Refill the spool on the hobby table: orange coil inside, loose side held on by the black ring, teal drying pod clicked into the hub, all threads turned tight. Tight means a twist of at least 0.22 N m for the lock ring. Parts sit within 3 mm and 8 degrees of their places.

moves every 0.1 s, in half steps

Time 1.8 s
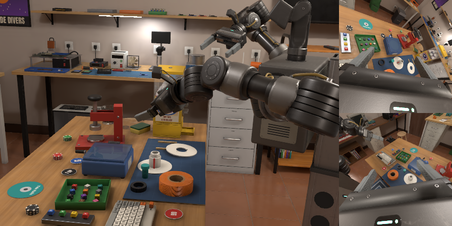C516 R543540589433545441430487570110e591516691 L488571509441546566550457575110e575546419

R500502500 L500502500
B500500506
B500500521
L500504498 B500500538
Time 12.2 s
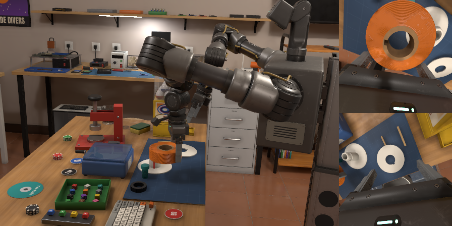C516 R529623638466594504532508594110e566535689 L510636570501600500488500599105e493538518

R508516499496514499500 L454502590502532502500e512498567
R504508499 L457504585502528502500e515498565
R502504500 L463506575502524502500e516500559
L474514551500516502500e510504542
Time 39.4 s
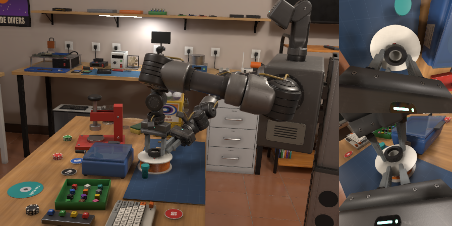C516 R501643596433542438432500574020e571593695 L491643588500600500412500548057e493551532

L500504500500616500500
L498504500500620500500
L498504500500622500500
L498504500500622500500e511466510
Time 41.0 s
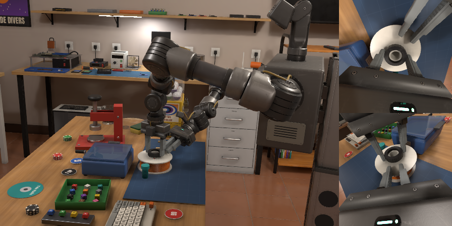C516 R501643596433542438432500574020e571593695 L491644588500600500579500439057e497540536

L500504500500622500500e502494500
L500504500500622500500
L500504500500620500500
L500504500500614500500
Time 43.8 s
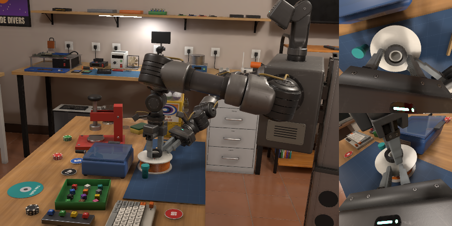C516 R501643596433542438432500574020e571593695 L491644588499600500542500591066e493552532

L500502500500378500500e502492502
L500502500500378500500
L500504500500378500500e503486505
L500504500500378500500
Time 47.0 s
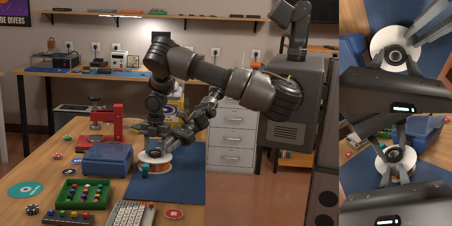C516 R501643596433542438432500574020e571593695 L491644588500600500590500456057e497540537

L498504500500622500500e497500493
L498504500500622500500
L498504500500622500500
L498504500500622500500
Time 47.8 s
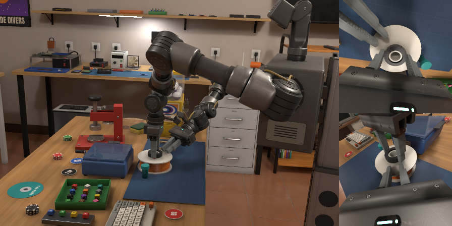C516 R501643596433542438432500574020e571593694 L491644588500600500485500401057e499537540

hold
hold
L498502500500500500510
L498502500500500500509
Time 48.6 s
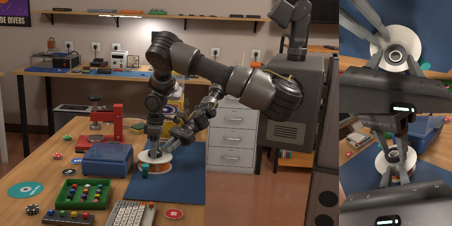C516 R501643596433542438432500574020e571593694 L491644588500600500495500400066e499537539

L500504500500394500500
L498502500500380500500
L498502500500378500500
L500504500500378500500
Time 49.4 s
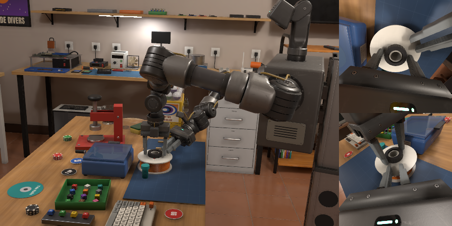C516 R501643596433542438432500574020e571593695 L491644588500600501600500501066e494547533

L500504500500378500500
L500504500500378500500
L500502500500378500500
L500502500500378500500e498506498
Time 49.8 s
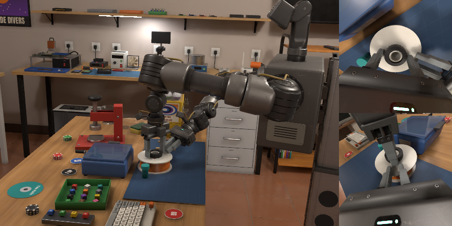C516 R501643596433542438432500574020e571593695 L491644588500600501574500568066e493552531

L500502500500380500500e502494502
L500504500498378500500
L500504500500378500500e502494502
L500504500500378500500e502490502
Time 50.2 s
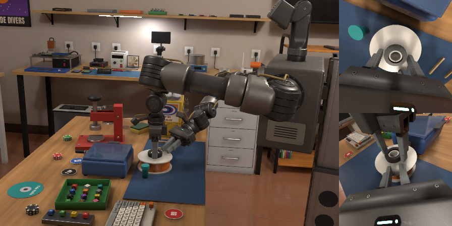C516 R501643596433542438432500574020e571593695 L491644588500600500500500600066e493553532

L498502500500378500500e503484505
L500502500500378500500
L500502500500378500500e502490500
L500502500500378500500e502490500
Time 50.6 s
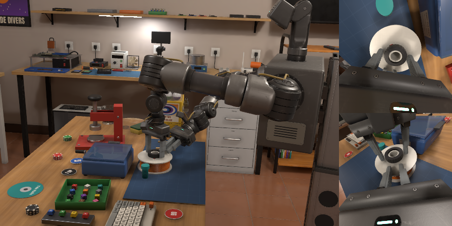C516 R501643596433542438432500574020e571593695 L491644588499600500420500560066e493553532

L498502500500378500500e502488500
L500502500500378500500e500494498
L500502500500402500500
L500502500500446498500
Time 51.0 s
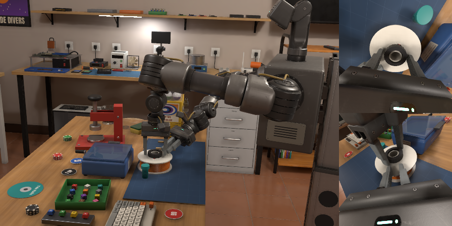C516 R501643596433542438432500574020e571593695 L491644588500600499400500492066e493552532

hold
L498504500500498500500
L500504500500500500481
hold
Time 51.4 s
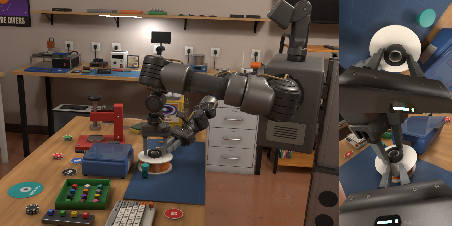C516 R501643596433542438432500574020e571593695 L491644588500600500401500489058e493553532

hold
hold
L500502502500526500500
L500502502500568500500e505474505
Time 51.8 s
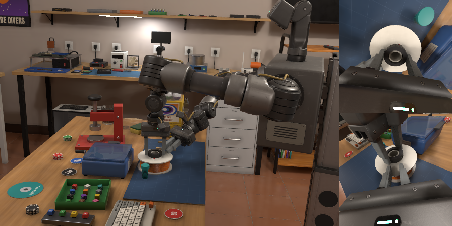C516 R501643596433542438432500574020e571593695 L491644588500600500400500499057e493553532

L500502502500604500500
L500502502500620500500
L500502500500620500500
L500502500500620500500e511464510
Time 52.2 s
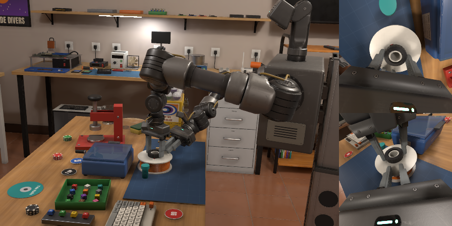C516 R501643596433542438432500574020e571593695 L491644588500600500429500571057e494549533

L500502500500620500500
L500502500500620500500
L500502500500620500500
L500502500500620500500
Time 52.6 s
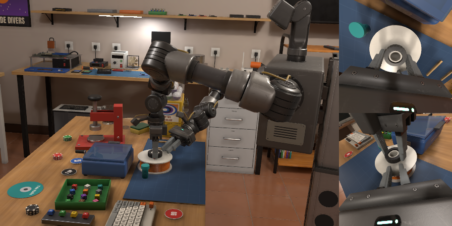C516 R501643596433542438432500574020e571593695 L491644588500600500493500600057e496543536

L500502500500620500500
L500502500500620500500e506482503
L500502500500620500500e499494494
L500502500500622500500
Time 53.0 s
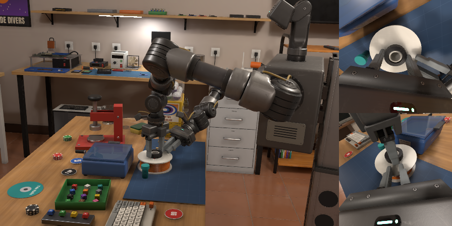C516 R501643596433542438432500574020e571593695 L491645588500600500575500566057e497541537

L500502500500622500500e499496494
L500502500500622500500
R500510500 L500502500500620500500e499496494
R500512500 L500502500500620500500
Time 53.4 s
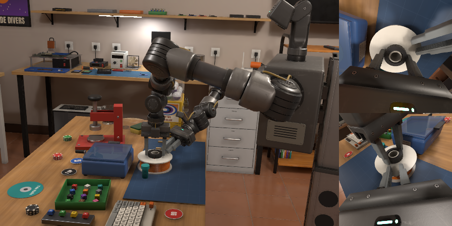C516 R501643596433542438432500574020e571593695 L491645588500600500600500500057e497541537

L500502500500620500500e499496494
L500502500500622500500
L498502500500610500500e499500496
L498502500500592500500
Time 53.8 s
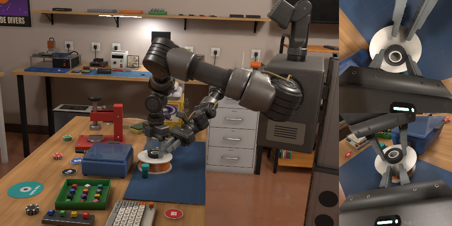C516 R501643596433541438432500574020e571594694 L491645588500600500564500423057e497541537

L498502500500568500500
L498502500500552500500
L498502500500542500500
L498502500500536500500
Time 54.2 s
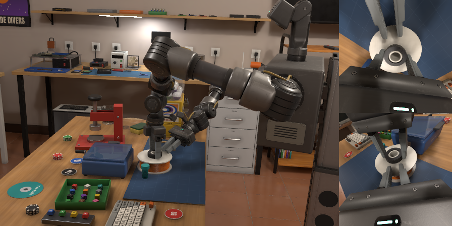C516 R501643596433541438432500574020e571594694 L491645588500600500535500406057e497540537

L500502500500524500500
L500502498500512500500
hold
hold
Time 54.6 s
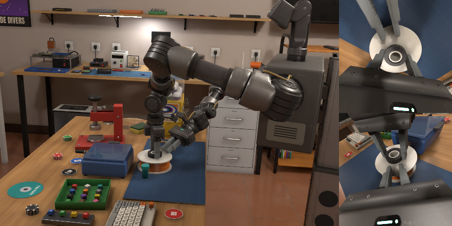C516 R501643597433541438432500574020e571594694 L491645588500600500528500404057e497540538

L500502498500504500511
hold
hold
hold
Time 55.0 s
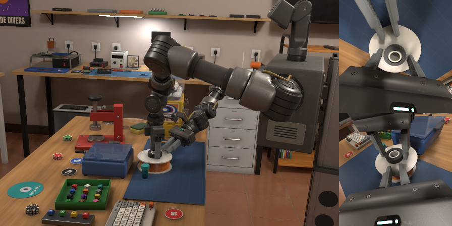C516 R501643596433541438432500574020e571594694 L491645588500600500527500404068e497540538

R502510500 L500504500500494500500
R504498503 L500504500500464500500
R507486505503498496500 L500504500500430500500
R509474505510498489500 L498502500500410500500
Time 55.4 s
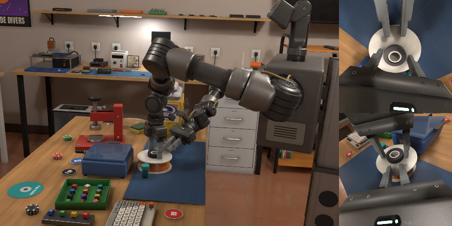C516 R502642597434543438432500573020e571592695 L491645588500600500555500416068e497541537

R511472508517500480500 L498502500500406500500
R511474508524500473500 L500502500500406500500
R511480510527500470500 L502502500500406500500
R509482509529500470500 L500502500500406500500
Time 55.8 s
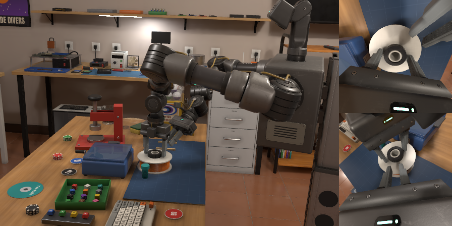C516 R504637599443563447432501573020e564574693 L491645588500600500594500466068e495545535

R510484512529500470503e451376448 L500500500500412500500
R514482514529502468500 L500488500500442500500
R519480519527506468516 L500472498502474500500
R534480529522518473500 L497454490510488501500
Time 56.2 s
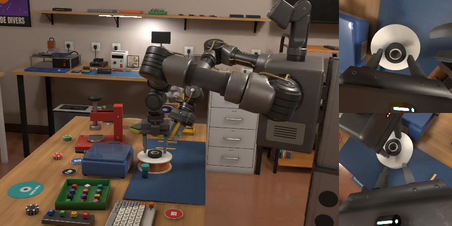C516 R507632602457582461434501575036e556553684 L491641588500600501600500500068e494546533

R545480541516528476514 L492448475519486505493
R552482546513532480500 L482468447527480506500e482478372
R554480546513534482514 L473494421532476505488e483502342
R554482546513536484500 L467512406534476503500e491522329
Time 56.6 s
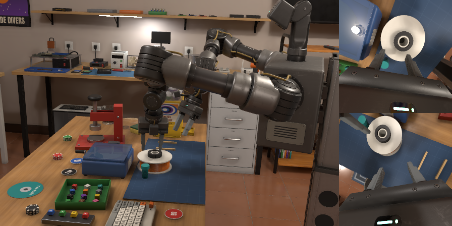C516 R517628611461590478452501588063e557540680 L487636577495598519599502514056e491544511

R552482546514536486513 L470514413532478501500
R552484546512536488500 L479510434524484502500
R550484544512532490504 L486506458516490500500
R537490534509524493500 L494504483
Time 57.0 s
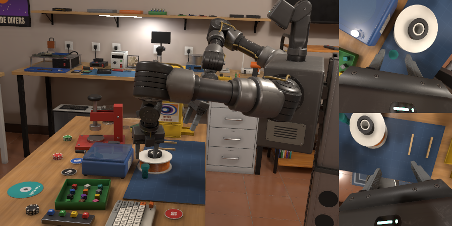C516 R525624619464593492472497596080e559530677 L484637565491594533597501524056e492550485

R525496524507516495500 L497504495502498500500
R513500510
hold
R500502500
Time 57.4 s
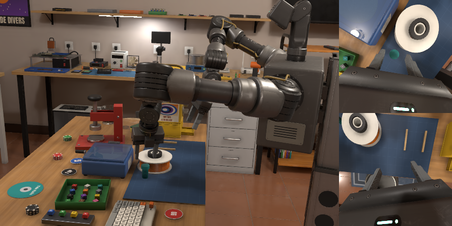C516 R529623622466594498479495598080e559527675 L483637564491594534597500525056e493550484

R500502500500502500500
hold
hold
hold
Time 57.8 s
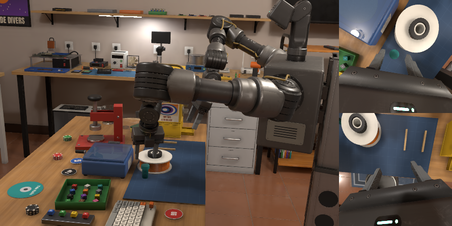C516 R529623622466594498479495598080e559527675 L483637564491594534597500525056e493550484

L500514500
L500526500500500498500
L500538500498500498500
L498540500
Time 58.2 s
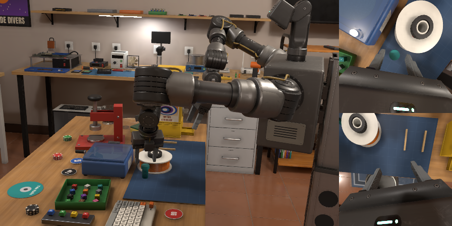C516 R529623622466594498479495598080e559527674 L483641564492594533597500525056e492553484

L498536500
L500526500
hold
L502506500
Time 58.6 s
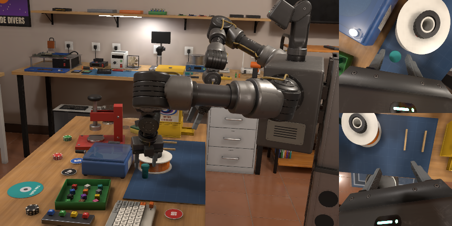C516 R529623622466594498479495598080e559527674 L483646564492594533597500525056e491556485

hold
L500502500500500500464
hold
hold
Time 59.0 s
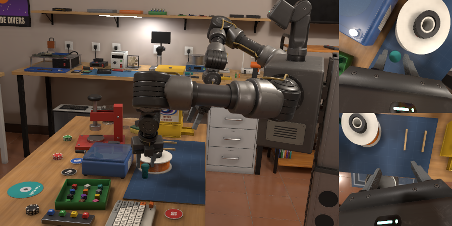C516 R529623622466594498479495598080e559527675 L483646564492594533597500525036e491556485

hold
hold
hold
hold
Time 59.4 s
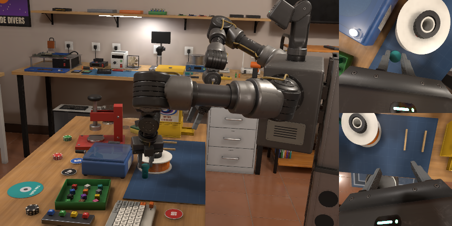C516 R529623622466594498479495598080e559527675 L483646564492594533597500525030e491556485

hold
L500490500
L500474498
R500502500 L500446500
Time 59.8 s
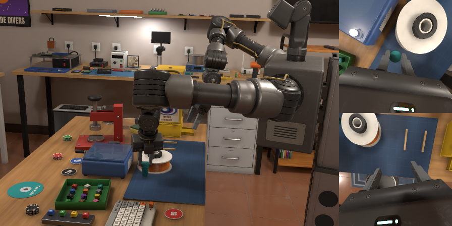C516 R529624622466594498479495598080e559527675 L483643564492594533597500525030e492555485

L501426504e511440496
Re505486497 L507418521e510432514
L516426545e505438537
L526454573e498456570
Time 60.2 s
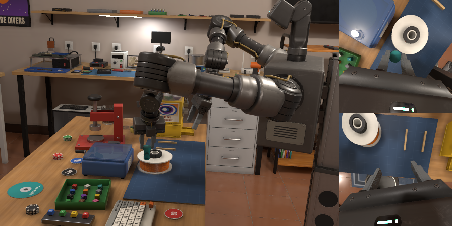C516 R529623622466594498479494598080e559526674 L485627570492594533597500525030e493544487

L531484591
L530502595
L528506587
L518512555
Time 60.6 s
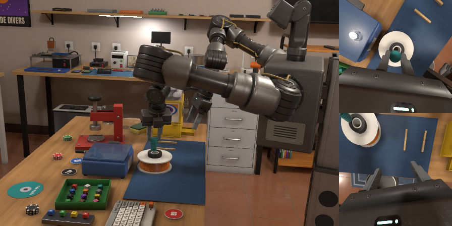C516 R528624622466594498479495598080e559526674 L490627587492594533597500525030e491542505

L510518526
L503518507
hold
hold
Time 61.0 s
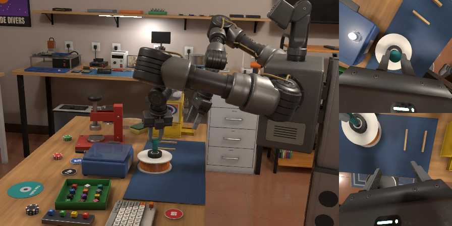C516 R528623622466594498479495598080e559526674 L491629589492594533597500525030e491544509

hold
hold
L500506500
L500514500
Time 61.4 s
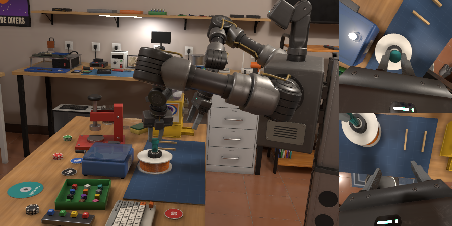C516 R529623622466594498479495598080e559526674 L491629589492594533597500525030e491544509

L500520500
L502526500
L502538500
L500550500
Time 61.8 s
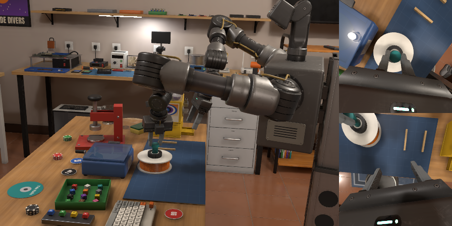C516 R529623622466594498479495598080e559526674 L491634589492594533597500525030e490548510

L500552500
L500546500e497520506
L500538500e499510506
L500538500e498514502
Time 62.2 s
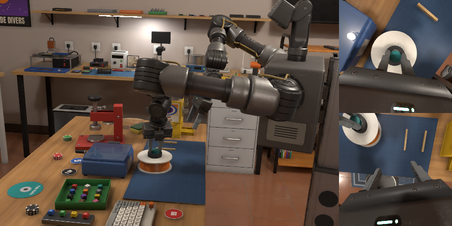C516 R529623622466594498479494598080e559526674 L491641589491594534597500525030e489552510

L500540498e498516502
L500538498
L500532498
L500522498
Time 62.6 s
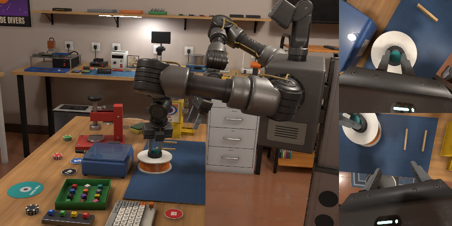C516 R529623622466594498479494598080e559526674 L491641589491593535597500525030e489552510

L500512498
L500502498
L502496498
L502492500
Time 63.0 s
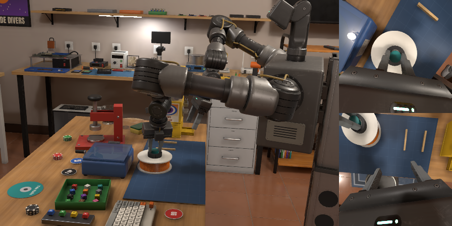C516 R528624622466594498479495598080e559526674 L491641589492594533597500525030e489552510

L502492500
hold
hold
hold
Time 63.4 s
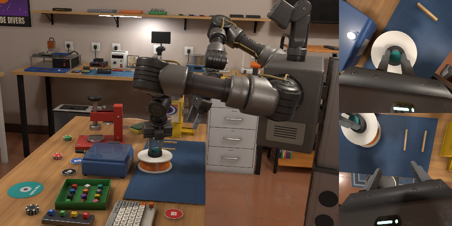C516 R528623622466594498479495598080e559526674 L491640589492594533597500525030e490551511

L500502500
L500506500
L500508498
L500504500500500500520
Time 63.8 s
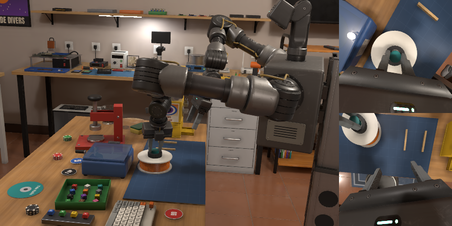C516 R529623622466594498479495598080e559526674 L491641589492594533597500525030e490552511

L500502500
hold
hold
L500500498
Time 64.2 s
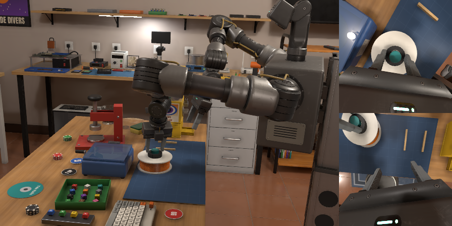C516 R528623622466594498479495598080e559526674 L491641589492594533597500525050e490552511

L502488498
L505472495500500500509
L514446488
L524422475500500500516
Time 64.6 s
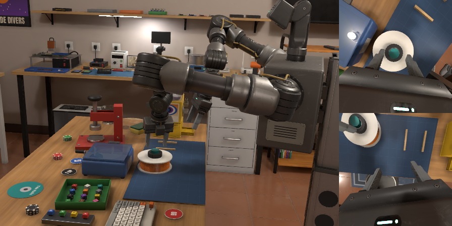C516 R528624622466594498479495598080e559526674 L493633588492594533597500525066e490548509

L537414465
L546422460500500500507e520428459
L541442468
L528462478
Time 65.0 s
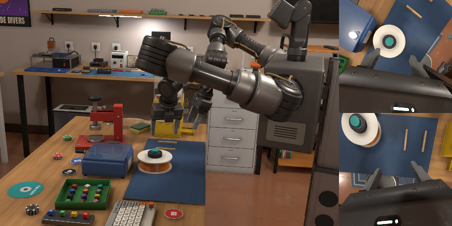C516 R529623622466594498479495598080e559526674 L500618581491594533597500525080e493536502

L514484490
hold
hold
hold
